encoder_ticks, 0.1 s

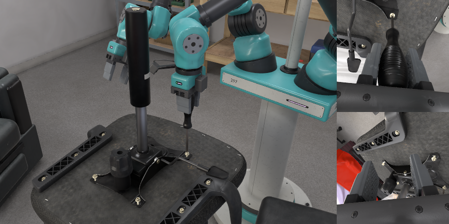R joints -2 34 109 -69 21 -18, 713 -260 973, 48 -1 -88, -86 21 -47, 49. L joints -25 50 81 -21 61 136, 689 17 974, -2 1 -100, -99 -16 1, 34. Camera 1319 519 1450, -63 -57 -53, -67 74 0
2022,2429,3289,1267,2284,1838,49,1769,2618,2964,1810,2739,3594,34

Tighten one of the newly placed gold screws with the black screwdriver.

2022,2429,3289,1268,2284,1838,49,1769,2618,2968,1806,2734,3802,0
